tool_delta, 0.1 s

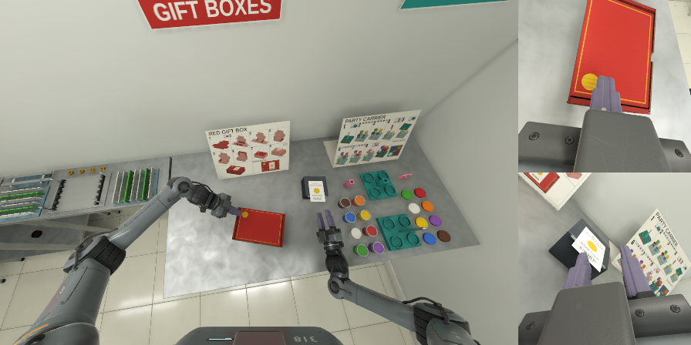R 300 814 151, -9 5 99, 51 -86 9, 40. L -96 800 153, 69 70 -20, -15 -14 -98, 0. Base. Head 0 66. Camera 1807, 0 91 41, 100 0 0

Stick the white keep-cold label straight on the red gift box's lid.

R492493508509488477500 L500500500500500500501
